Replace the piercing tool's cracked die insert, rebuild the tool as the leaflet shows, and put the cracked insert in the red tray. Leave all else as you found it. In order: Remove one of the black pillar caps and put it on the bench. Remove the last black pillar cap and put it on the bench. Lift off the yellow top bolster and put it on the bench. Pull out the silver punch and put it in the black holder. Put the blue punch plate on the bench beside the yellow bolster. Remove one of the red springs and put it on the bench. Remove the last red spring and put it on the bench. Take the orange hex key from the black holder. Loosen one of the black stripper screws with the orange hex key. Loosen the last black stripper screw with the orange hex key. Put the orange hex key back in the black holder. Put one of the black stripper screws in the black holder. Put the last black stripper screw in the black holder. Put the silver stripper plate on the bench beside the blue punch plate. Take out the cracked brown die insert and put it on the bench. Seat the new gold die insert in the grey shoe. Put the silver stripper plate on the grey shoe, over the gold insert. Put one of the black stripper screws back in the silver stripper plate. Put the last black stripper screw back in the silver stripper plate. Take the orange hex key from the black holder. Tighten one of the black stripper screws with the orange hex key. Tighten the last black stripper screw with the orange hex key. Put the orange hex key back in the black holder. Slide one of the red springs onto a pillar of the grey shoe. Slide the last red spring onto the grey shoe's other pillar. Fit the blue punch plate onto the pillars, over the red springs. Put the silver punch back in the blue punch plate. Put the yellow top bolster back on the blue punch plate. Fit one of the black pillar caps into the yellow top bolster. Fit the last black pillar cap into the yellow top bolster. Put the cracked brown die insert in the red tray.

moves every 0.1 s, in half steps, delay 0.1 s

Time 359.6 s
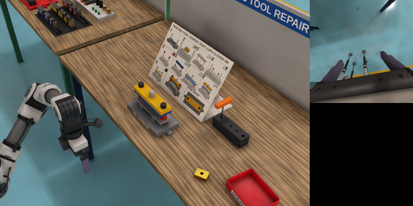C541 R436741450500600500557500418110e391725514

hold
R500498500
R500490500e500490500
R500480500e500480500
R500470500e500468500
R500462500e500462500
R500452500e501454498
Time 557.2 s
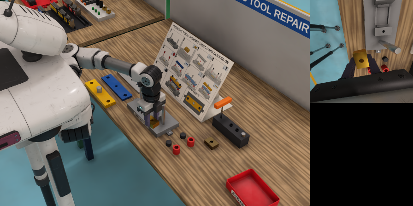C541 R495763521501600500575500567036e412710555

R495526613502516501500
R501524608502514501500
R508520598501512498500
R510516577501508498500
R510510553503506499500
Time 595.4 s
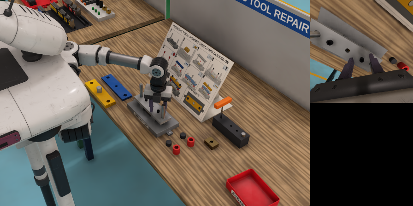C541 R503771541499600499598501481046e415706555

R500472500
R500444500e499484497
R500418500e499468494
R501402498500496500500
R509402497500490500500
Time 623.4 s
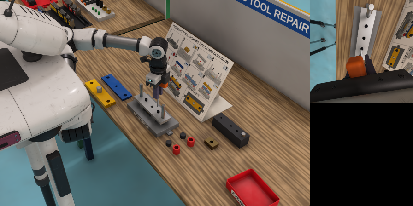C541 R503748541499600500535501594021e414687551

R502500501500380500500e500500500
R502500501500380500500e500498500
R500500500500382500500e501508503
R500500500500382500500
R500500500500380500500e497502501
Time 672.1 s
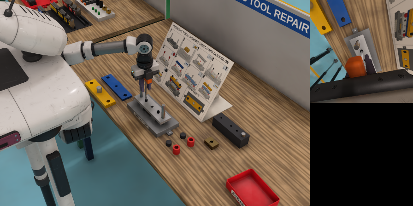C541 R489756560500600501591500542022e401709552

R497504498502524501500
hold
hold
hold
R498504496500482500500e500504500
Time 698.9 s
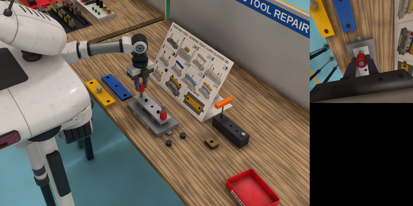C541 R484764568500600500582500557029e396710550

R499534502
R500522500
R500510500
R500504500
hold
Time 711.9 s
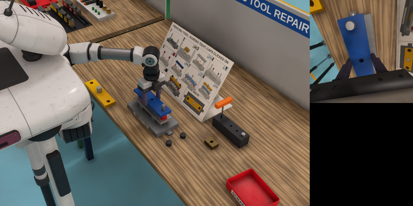C541 R496764551500600500582500557056e406705553

hold
hold
hold
hold
R498498499
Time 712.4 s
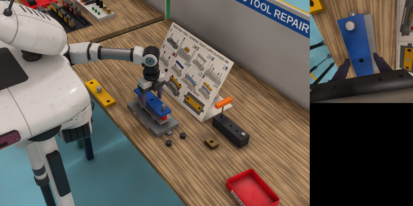C541 R496764551500600500582500557070e406705553

R498488499
R499474497
R501448498
R505424496
R517408485
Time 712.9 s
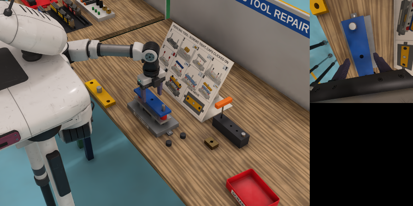C541 R496754550500600500582500557070e407700553

R533410469
R556430451
R575456437
R585482432
R590502433
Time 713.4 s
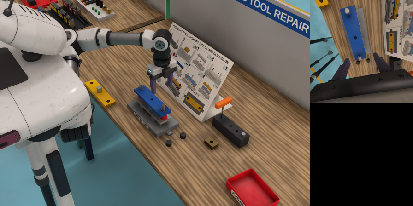C541 R511739538500600500582500557070e423690553

R592518437
R594528441
R596534445
R596538449
R595542454
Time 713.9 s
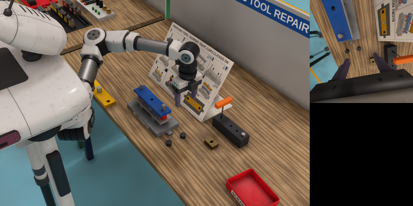C541 R535746524499600500582500557070e451691552

R595544456
R599544461
R600544464
R601544470
R601544473
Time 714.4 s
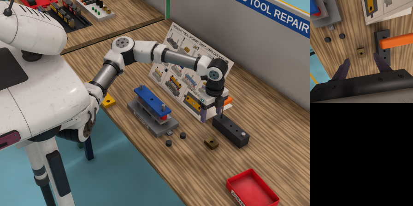C541 R560757514499600500582501557070e476697544

R604544476
R601544480
R593540484499500497500
R580534489
R557524495
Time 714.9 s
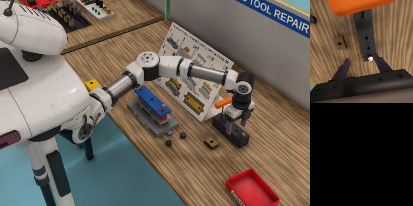C541 R584768509499600500582501557070e497705530

R534514499
R515506503
R506502502
hold
hold
hold
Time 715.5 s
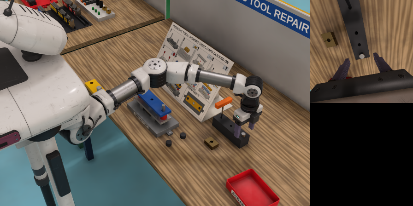C541 R589769508500600500582500557070e501707526

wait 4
R502500501
hold
hold
R500502500
R501512503
R501522506
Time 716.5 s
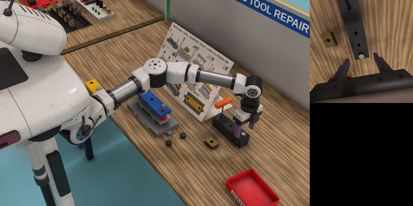C541 R589770509500600500582500557070e501707526

R502526504
R500522500
R498514499
R500506500
hold
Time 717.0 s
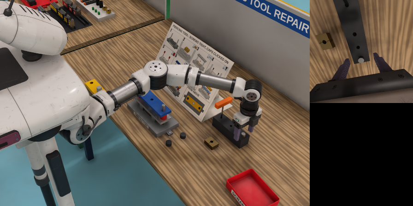C541 R589775509500600500582500557070e501709526

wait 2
R500500500500500500460
R500500500500500500460
R500500500500500500460
R500500500500500500460
R500500500500500500460
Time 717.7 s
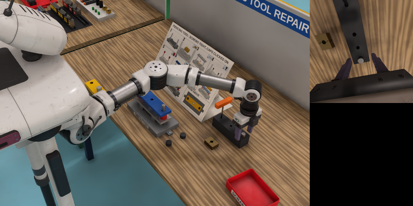C541 R589775509500600500582500557044e501709526

R500500500500500500463
hold
hold
R500492500
R500482500
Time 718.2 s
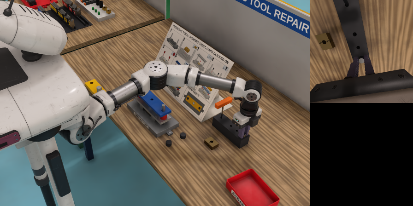C541 R589775509500600500582500557017e501709526

R500462500
R498442499
R498426499
R500420500
R489418505
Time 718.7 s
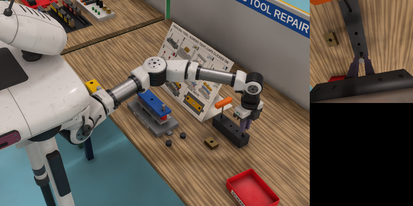C541 R589764509500600500582500557017e501704526

R473416511
R447424524
R422442536
R402464547
R394482548
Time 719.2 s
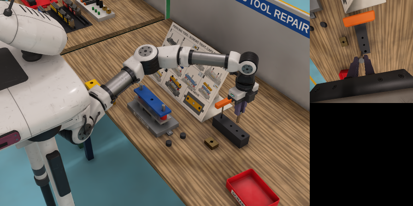C541 R577744515501600500582499557017e487692536

R392492552
R390500551
R390504551
R390506551
R393504550
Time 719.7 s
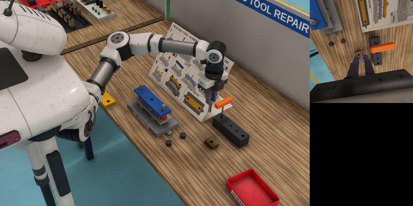C541 R549743527501600500582499557017e459690550

R391504549
R390504551
R390506551501502503500
R392504552
R393504550
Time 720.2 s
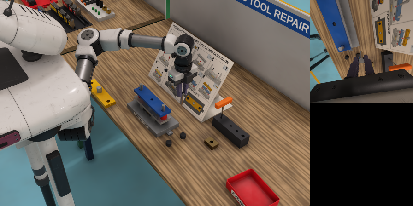C541 R522743539500600500583499556017e431691554

R397504548
R405504544
R423502534
R447502524
R472500512
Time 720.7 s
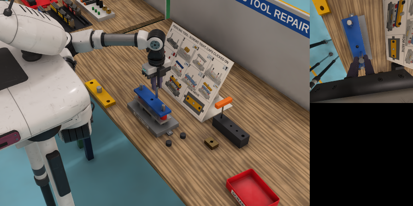C541 R498744550500600500583500556017e408694552

hold
R499500502
hold
hold
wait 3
R500506500499500497500
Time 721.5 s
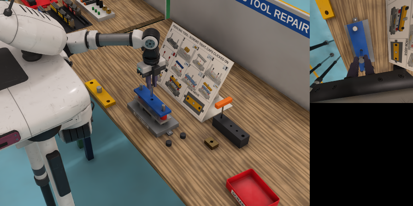C541 R496744551500600500583500556017e407694551

R500514500
R500520500
R500522500498500499500
R500520500
R500516500
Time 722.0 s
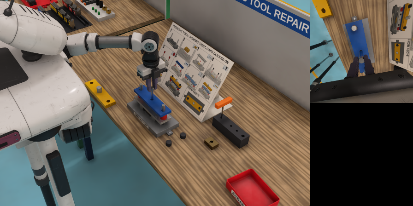C541 R496748551502600499583499556017e406696552

R500510500
hold
hold
hold
R500506500
R500516500
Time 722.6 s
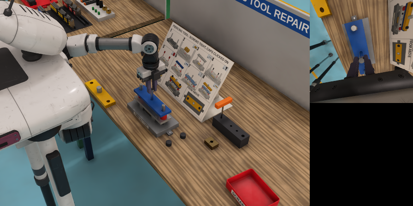C541 R496750551502600499583499556017e406697552

R500532500
R500544500
R500542500
R500532500
R500522500
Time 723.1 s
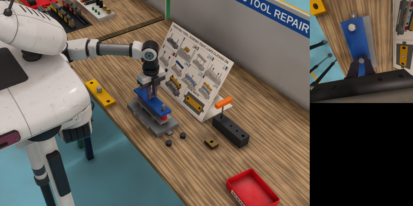C541 R496759551502600499583499556017e406702553

R500516500
R500508500
hold
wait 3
R500502500500498500540
R500502500500498500540
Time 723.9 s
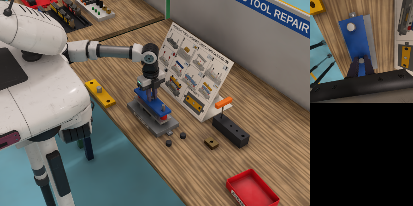C541 R496761551502600499583499556017e406703553

R500502500500500500540
R500502500500500500540
R498502499500500500540
R498502499500500500532
hold
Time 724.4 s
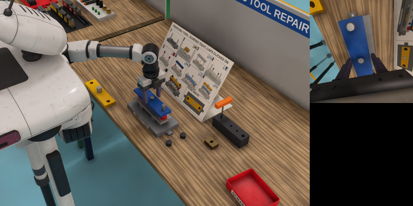C541 R496761551502600500583498556057e406703553

hold
hold
hold
R500494500
R500484500
R496464502
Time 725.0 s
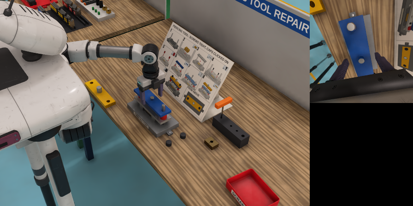C541 R496761551502600500583499556078e405703553

R492440504
R477432513
R455442527
R432468543
R417496554
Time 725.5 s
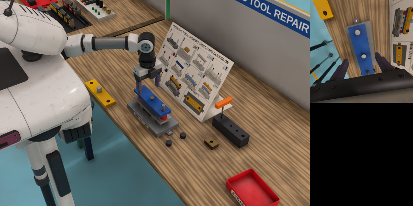C541 R490747555502600500582498557078e398697549

R407520557499500502500
R407534557
R410542557
R411548555502500501500
R412550554
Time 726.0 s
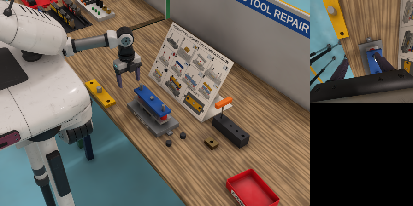C541 R467754569502600499583499556078e380704540

R412552554
R414550555501500503500
R414552555
R419548551
R425544546
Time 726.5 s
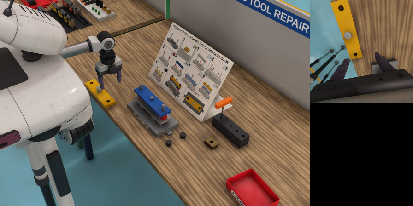C541 R445767583501600500583500556078e369712532

R441534537
R459524525e487520491
R478512514
R491504506
hold
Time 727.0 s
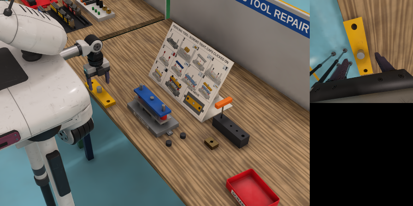C541 R433774589501600500583500556078e367715529

hold
hold
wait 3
R500508500
R499518502
R499532502
